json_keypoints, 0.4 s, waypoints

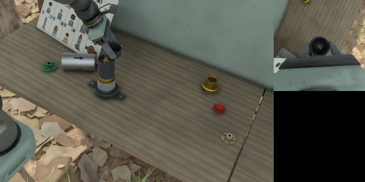R 475 -178 249, 23 -45 -86, -89 -45 0, 64. Base. Camera -306 -671 967, 63 31 -71, 50 -87 6
{"arm": {"points": [447.7, -123.7, 352.3, 512.4, -158.9, 248.7, 437.5, -196.6, 248.6]}, "base": [0.0, 0.0, 0.000]}

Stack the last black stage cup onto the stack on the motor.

{"arm": {"points": [459.3, -87.0, 352.9, 520.2, -120.9, 249.0, 458.7, -156.8, 249.1]}}
